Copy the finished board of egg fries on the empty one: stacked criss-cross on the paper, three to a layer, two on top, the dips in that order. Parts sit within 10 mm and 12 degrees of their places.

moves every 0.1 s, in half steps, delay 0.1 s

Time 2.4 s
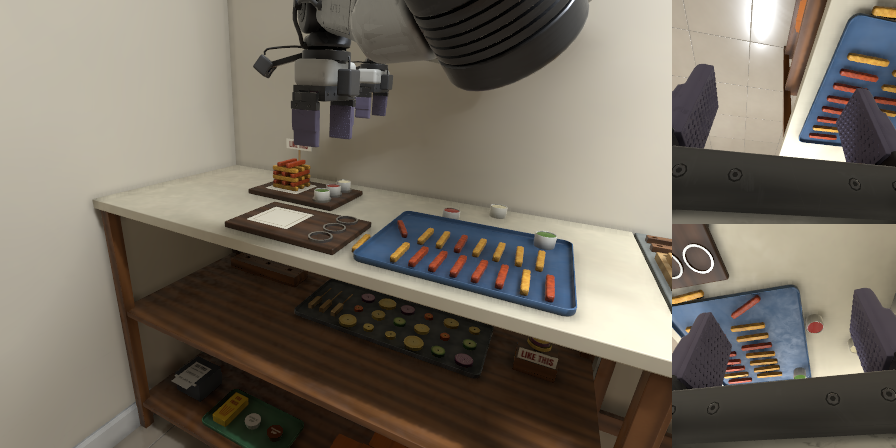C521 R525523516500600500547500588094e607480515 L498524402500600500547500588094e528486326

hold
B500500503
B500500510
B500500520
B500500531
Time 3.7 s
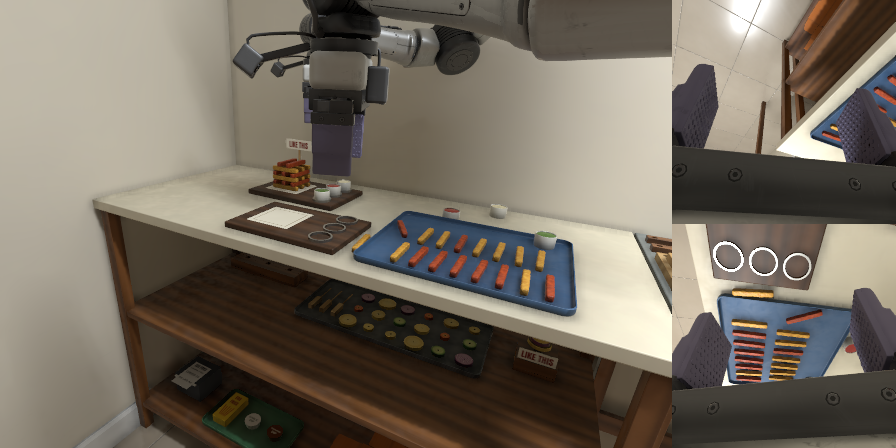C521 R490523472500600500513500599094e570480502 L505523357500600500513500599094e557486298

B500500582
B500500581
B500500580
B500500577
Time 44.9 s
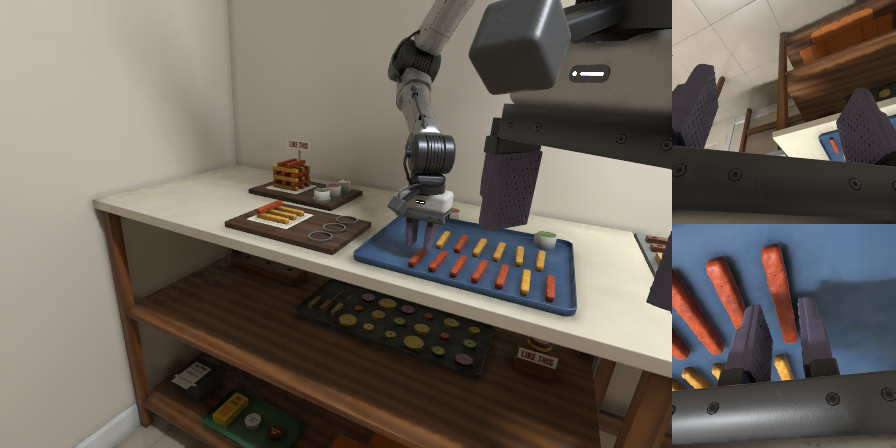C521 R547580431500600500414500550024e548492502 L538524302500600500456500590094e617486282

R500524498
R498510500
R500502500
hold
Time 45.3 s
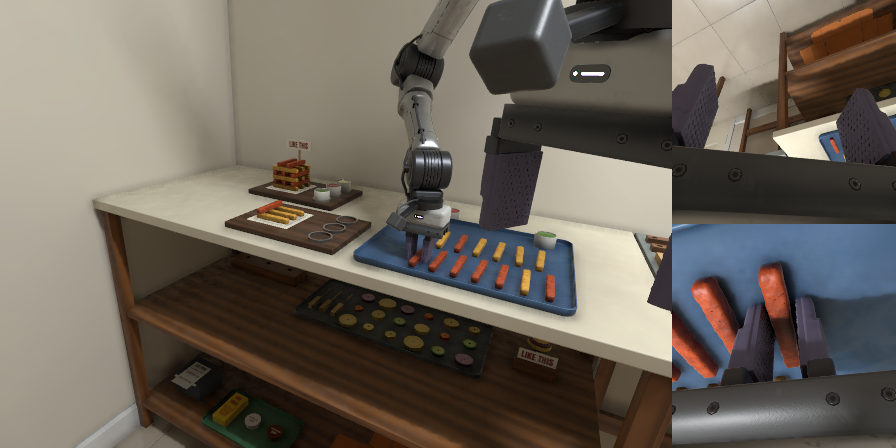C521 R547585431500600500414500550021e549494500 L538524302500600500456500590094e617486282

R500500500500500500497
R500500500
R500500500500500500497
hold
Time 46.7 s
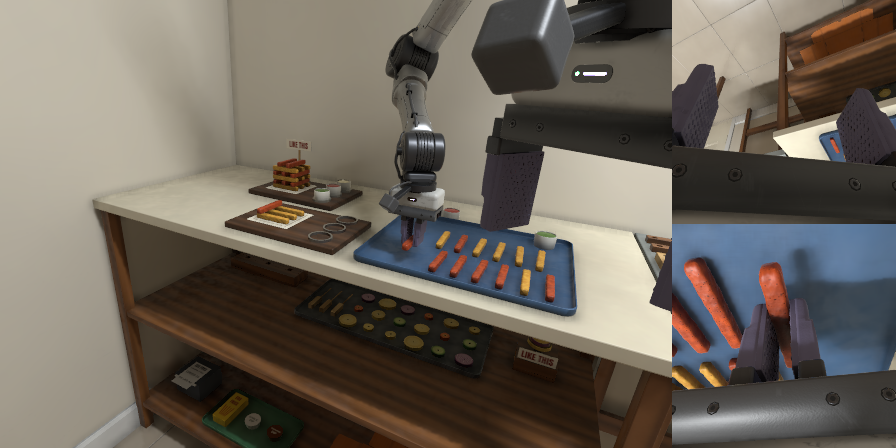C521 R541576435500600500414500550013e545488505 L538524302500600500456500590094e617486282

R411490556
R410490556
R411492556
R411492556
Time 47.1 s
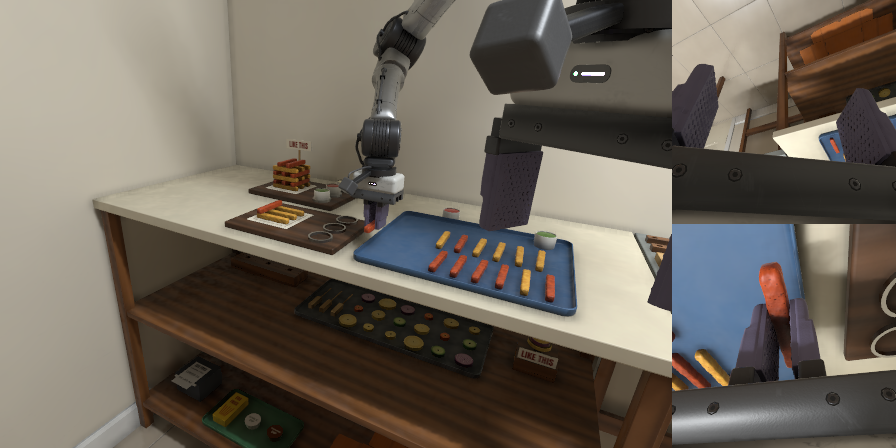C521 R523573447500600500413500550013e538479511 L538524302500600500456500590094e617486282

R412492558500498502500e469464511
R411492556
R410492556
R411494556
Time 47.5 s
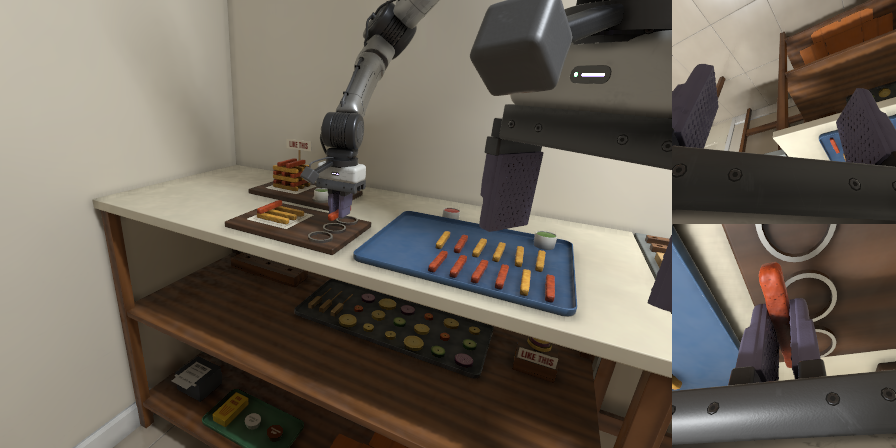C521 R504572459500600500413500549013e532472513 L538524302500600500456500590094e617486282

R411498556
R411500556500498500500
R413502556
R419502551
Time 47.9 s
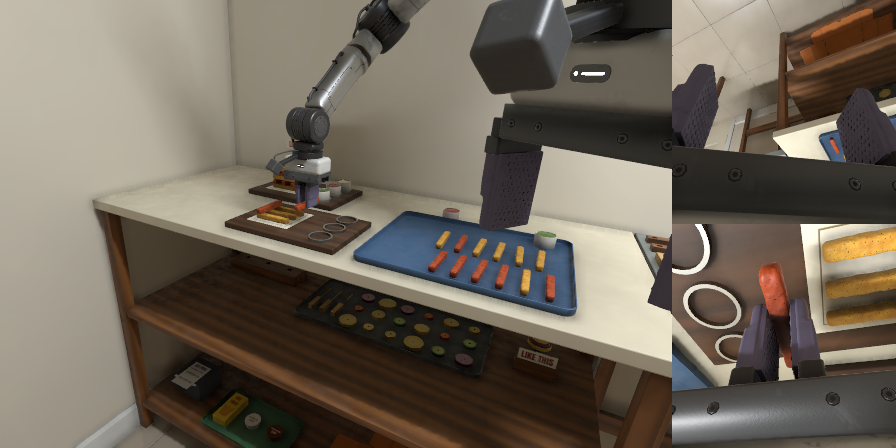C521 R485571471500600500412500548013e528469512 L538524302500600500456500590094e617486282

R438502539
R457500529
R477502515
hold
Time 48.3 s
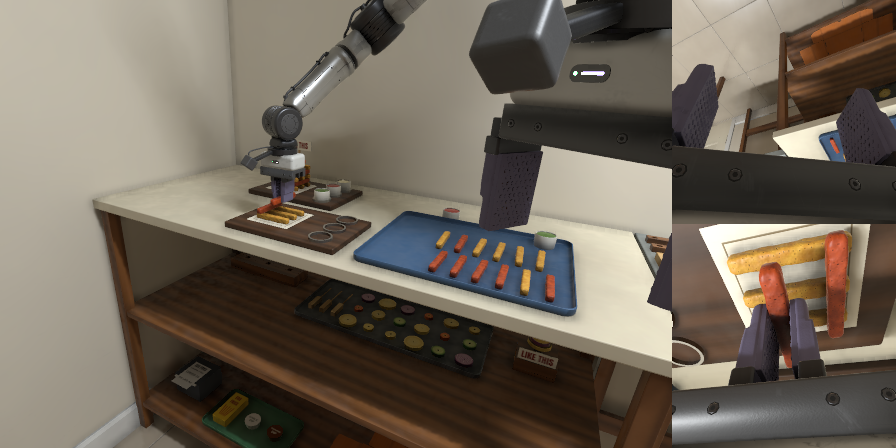C521 R471571479500600499412500548013e525471508 L538524302500600500456500590094e617486282

hold
hold
R500520500
R500540500500498500500
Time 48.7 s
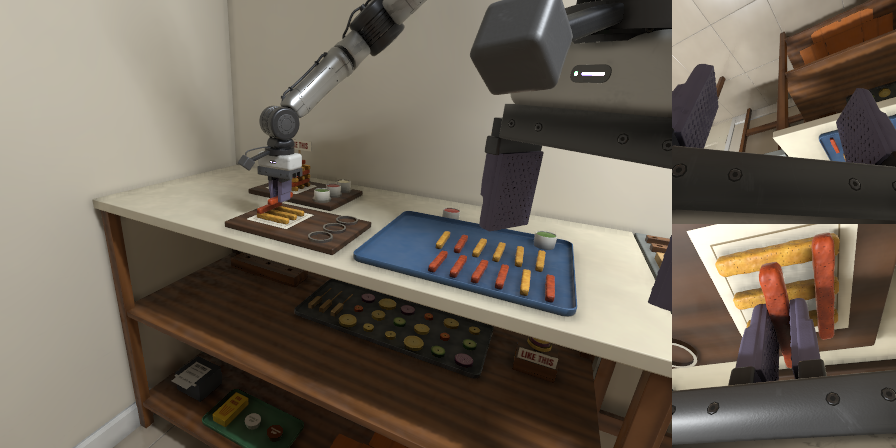C521 R470572480500600500412500548013e524471507 L538524302500600500456500590094e617486282

R502538496
R500520498500500500511
R498506502
R498502502
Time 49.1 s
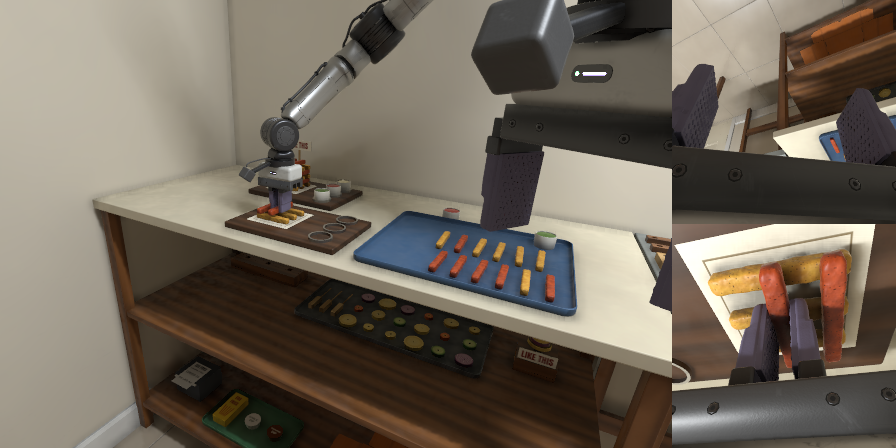C521 R470578480500600499412500547013e525476502 L538524302500600500456500590094e617486282

hold
hold
hold
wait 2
R502480498
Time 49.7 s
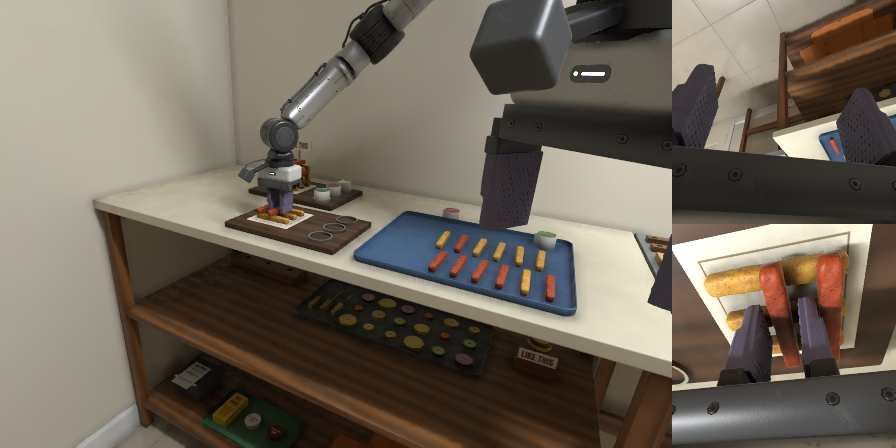C521 R470579480500600500412500547024e524476502 L538524302500600500456500590094e617486282

R510460495
R536458480
R568470458
R590488442500502500500
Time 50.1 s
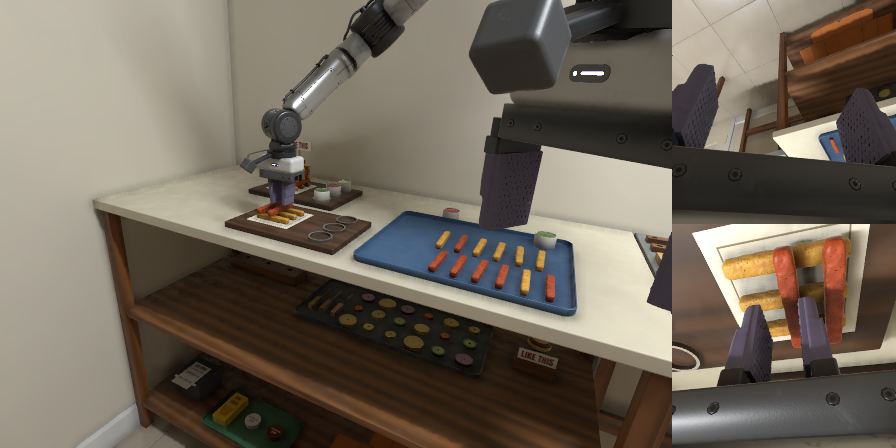C521 R472572478500600500412500548024e525471508 L538524302500600500456500590094e617486282

R596502441
R598508439
R598508439e517510504
R596508439500502498500
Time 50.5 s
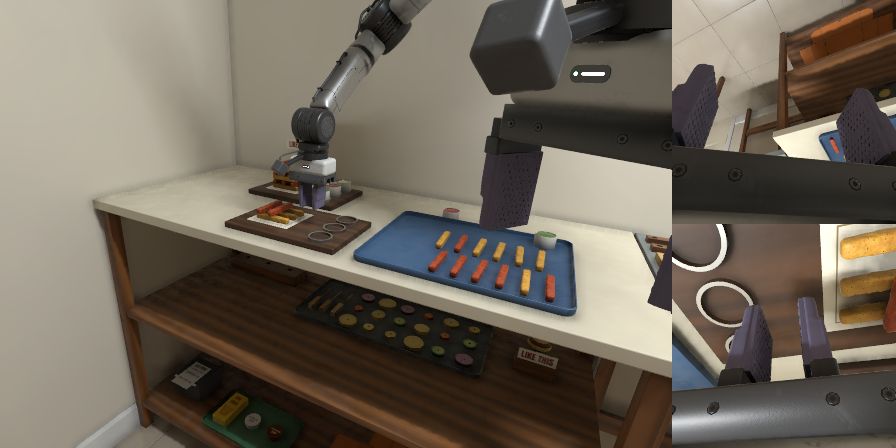C521 R493571466499600500412499548024e530470513 L538524302500600500456500590094e617486282

R596506439
R598508439
R596508441
R596508439500502500500
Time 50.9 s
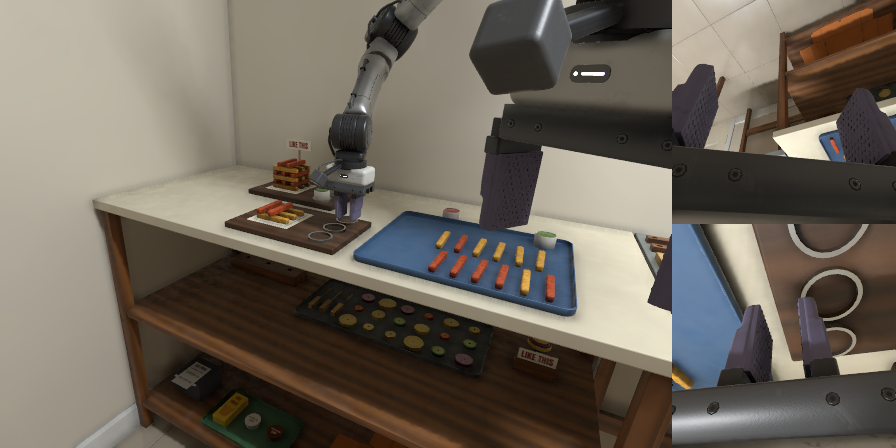C521 R513573453500600500413500549024e535475512 L538524302500600500456500590094e617486282

R596506439
R596508439
R596508441
R594508442500502500500
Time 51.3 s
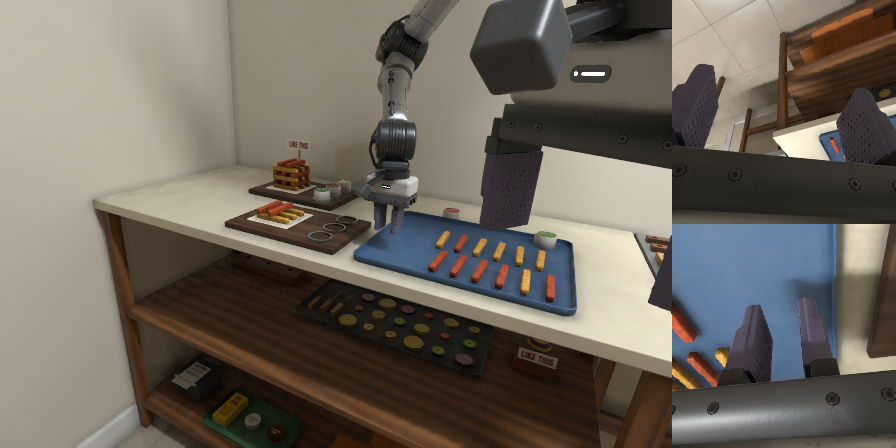C521 R534574440500600500413500550024e541484508 L538524302500600500456500590094e617486282

R590506444
R571504454
R551504468
R525502485
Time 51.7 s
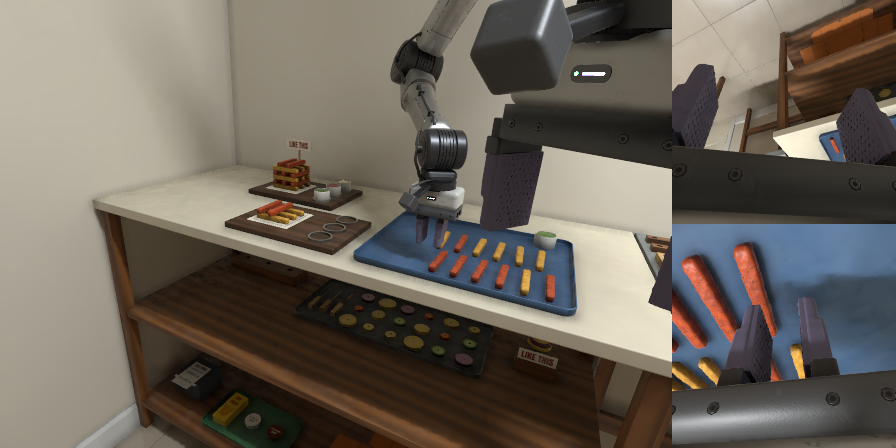C521 R553576428500600500414500551024e550493502 L538524302500600500456500590094e617486282

R508500495500502500500
hold
hold
R500532500e497506490
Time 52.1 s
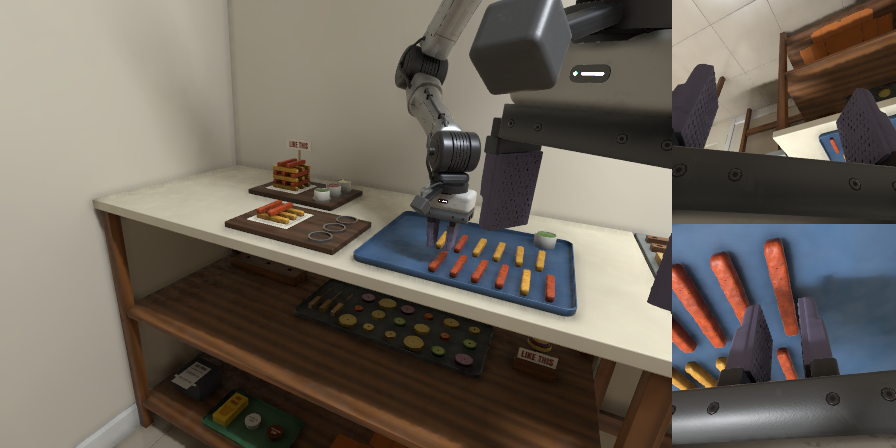C521 R556576426500600500414499551024e552495500 L538524302500600500456500590094e617486282

R498558500500498500497
R498550500
R500526500
hold
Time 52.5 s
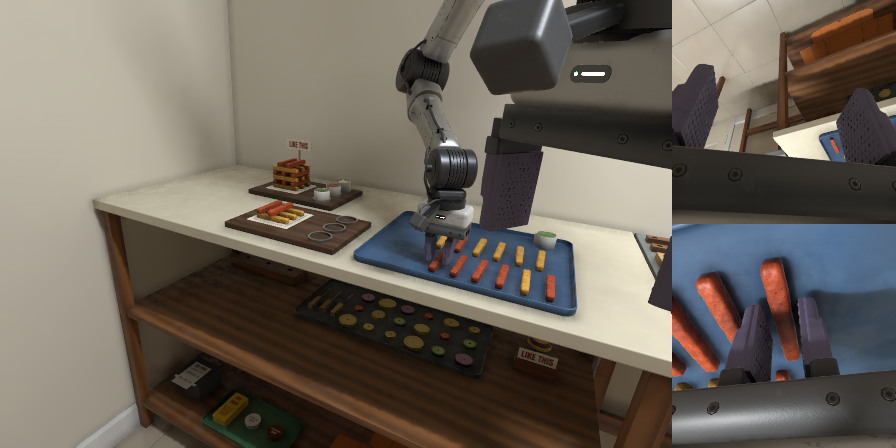C521 R556584426500600500414500551021e552497497 L538524302500600500456500590094e617486282

hold
R500500500500500500497
hold
R500500500500500500497
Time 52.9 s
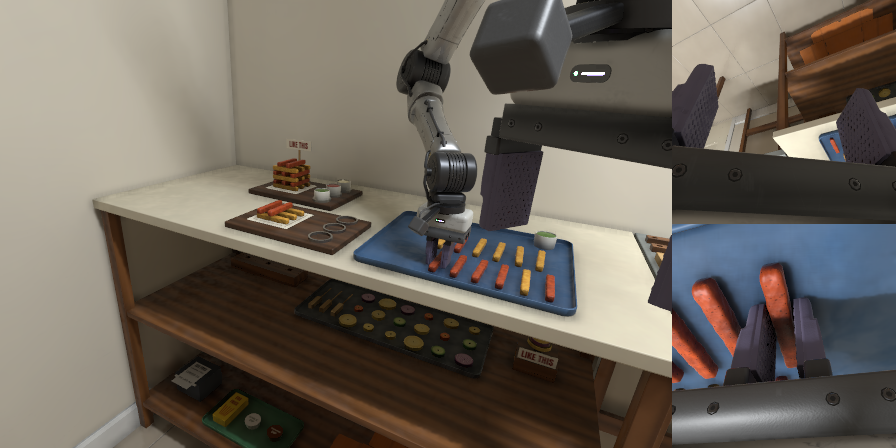C521 R556585426500600500414500551018e553498497 L538524302500600500456500590094e617486282

hold
R500500500500500500497
hold
hold
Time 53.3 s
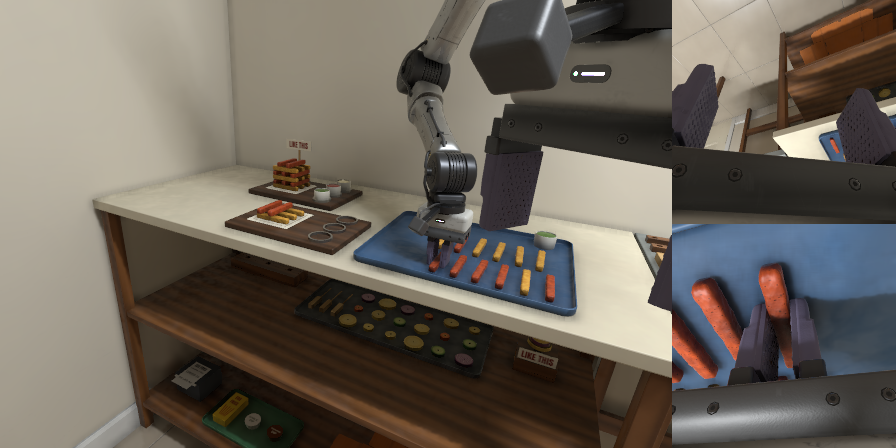C521 R556585426500600500414500551013e553498497 L538524302500600500456500590094e617486282

hold
R498480500500500500497
R494462505
R470452519
R445456534
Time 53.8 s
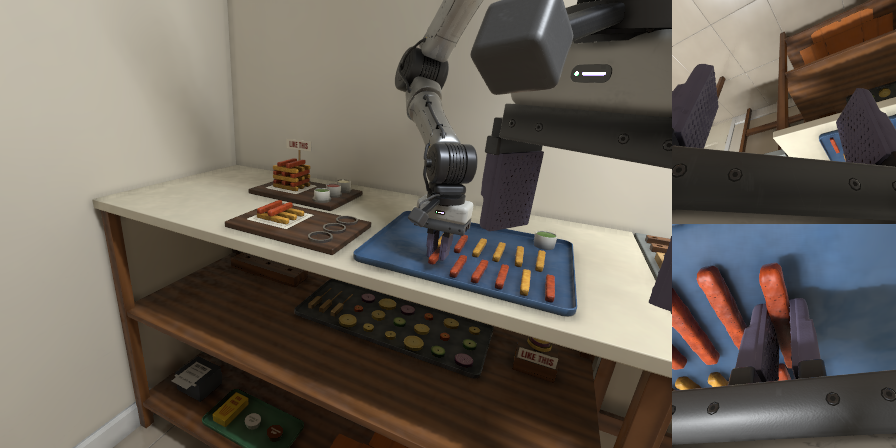C521 R555580427500600500414500551013e552496498 L538524302500600500456500590094e617486282

R421468549
R413484556
R412492558500498500500
R410492558
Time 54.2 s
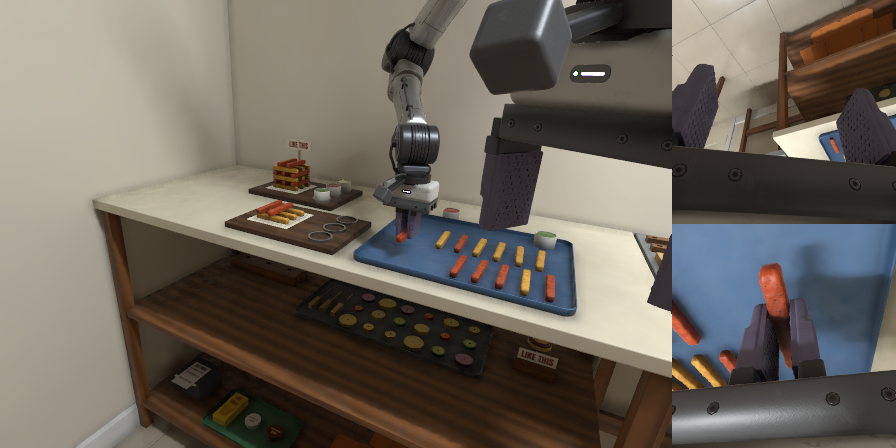C521 R538574438500600500414500551013e544487506 L538524302500600500456500590094e617486282

R410492556
R410492558
R410492558500498500500
R410492558
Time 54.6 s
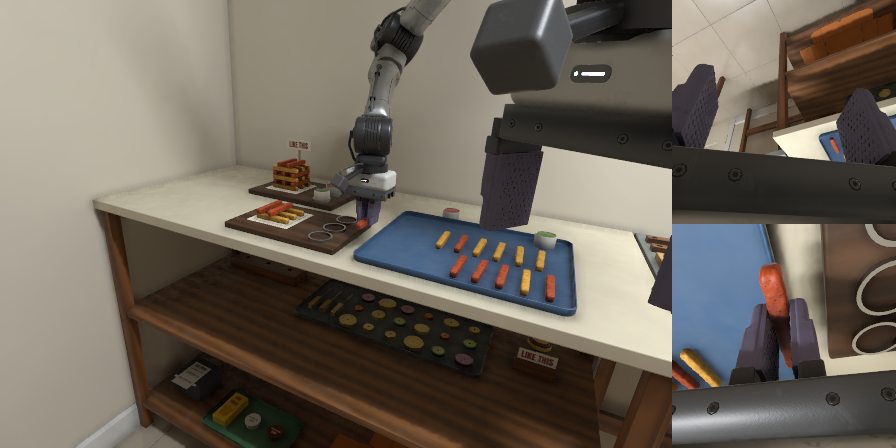C521 R519573450500600500413500550013e537478512 L538524302500600500456500590094e617486282

R410492556
R411494556e472470503
R410496558500498500500
R410498558
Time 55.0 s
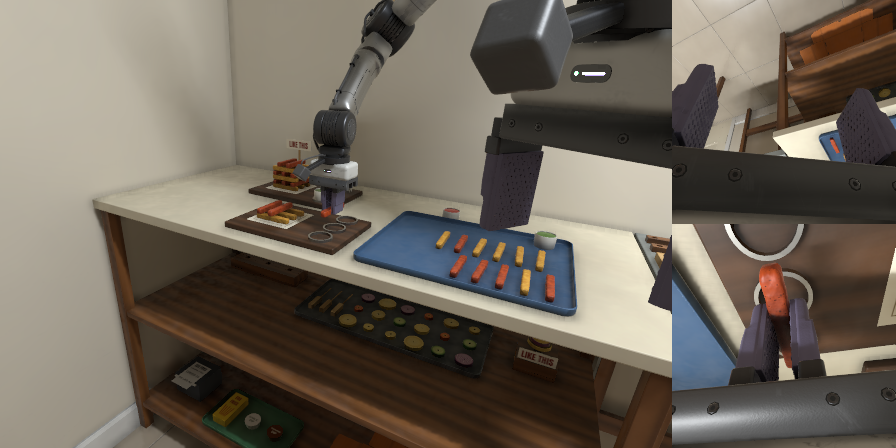C521 R499571462500600500413500549013e532471514 L538524302500600500456500590094e617486282

R413500556
R419502551
R434502541500498500500
R455502529
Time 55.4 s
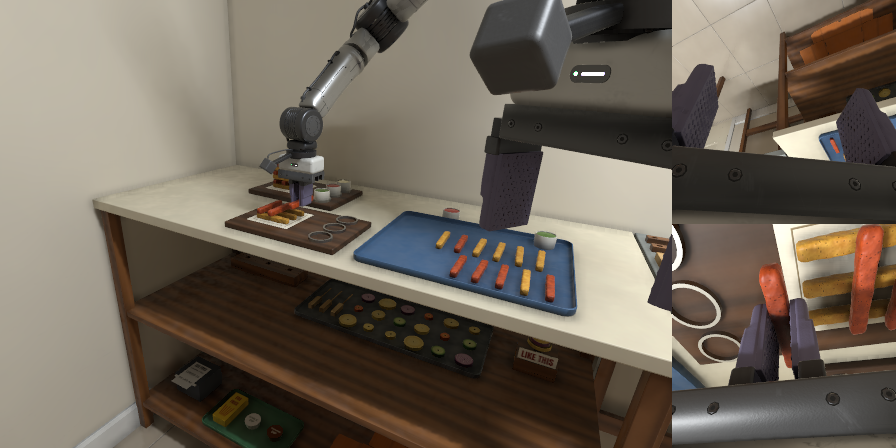C521 R481571474500600500412500548013e527469512 L538524302500600500456500590094e617486282

R477502515
hold
hold
hold
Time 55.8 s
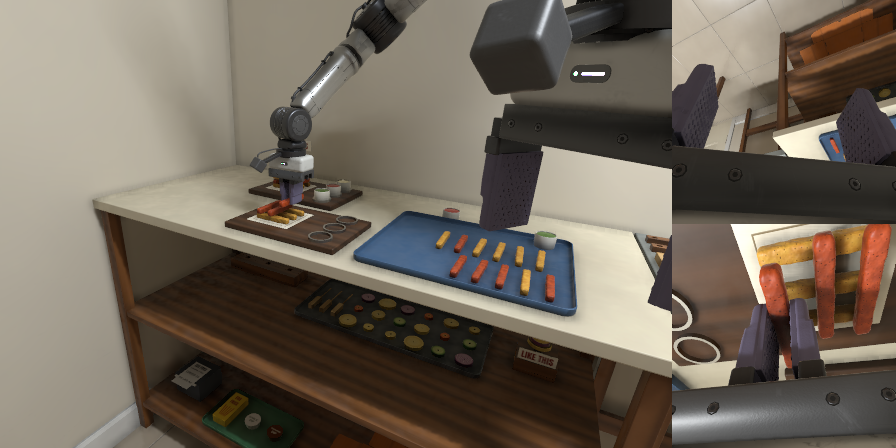C521 R477572476500600500412500548013e526469510 L538524302500600500456500590094e617486282

R500520500
R500540498
R502538496
R500522498500500500511
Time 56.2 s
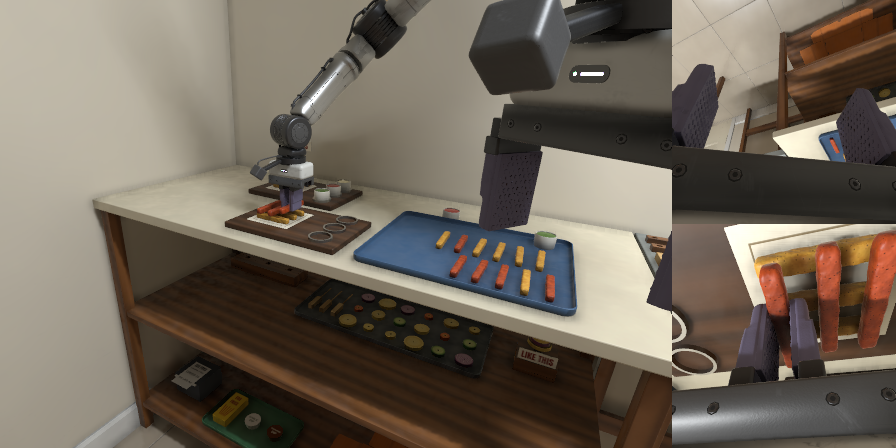C521 R477577476500600500412500548013e526472507 L538524302500600500456500590094e617486282

hold
hold
R500500500
hold
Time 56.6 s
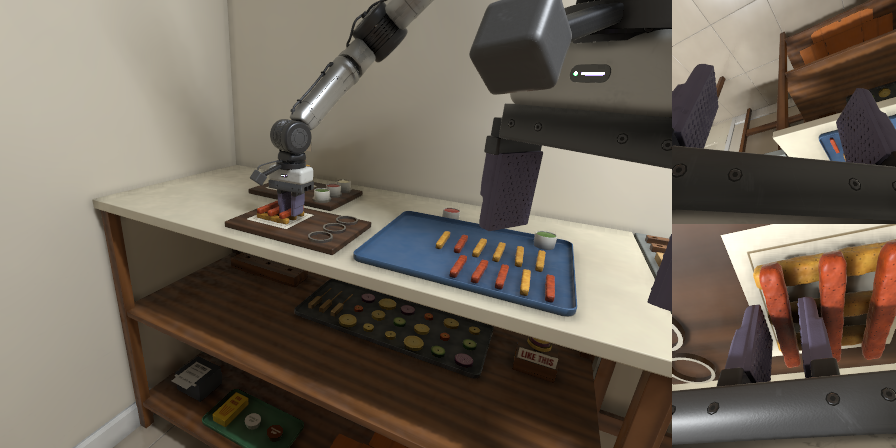C521 R477579476500600500412500548024e526474505 L538524302500600500456500590094e617486282

hold
R502478500
R510458497
R543458491
R582472481
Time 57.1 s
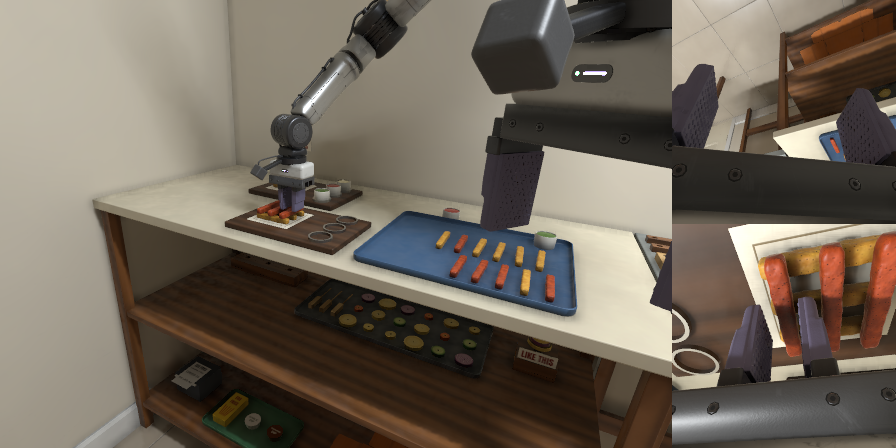C521 R478574476500600500412500548024e526471509 L538524302500600500456500590094e617486282

R608490474
R612502474
R612508474500498500500
R614510474
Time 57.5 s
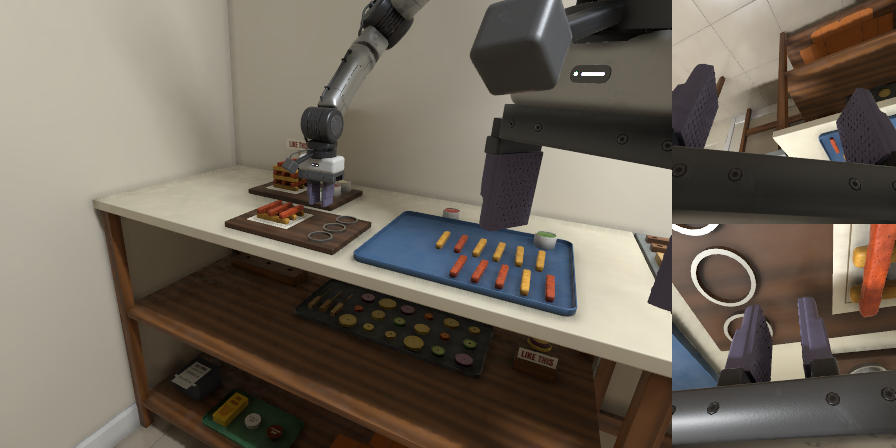C521 R498571471500600500412500548024e532467517 L538524302500600500456500590094e617486282

R614510472
R614508472
R612508472
R612508474
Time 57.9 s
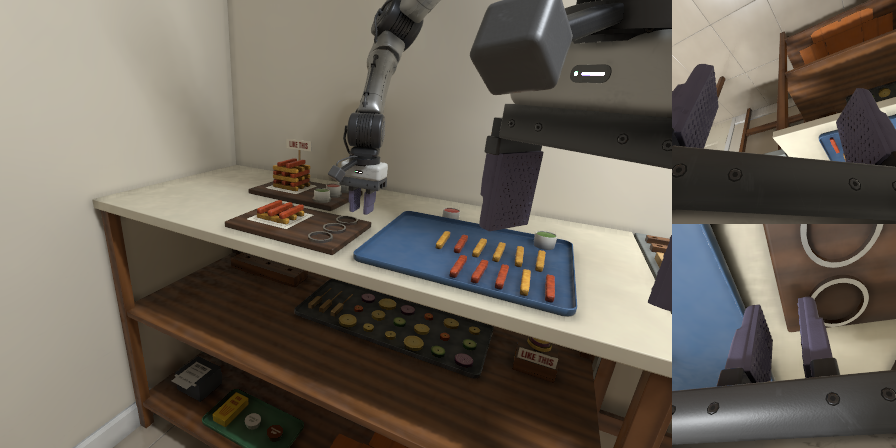C521 R522573465500600500412500547024e539469520 L538524302500600500456500590094e617486282

R612508474e534524500
R612508472
R610508472500498500500
R606508474
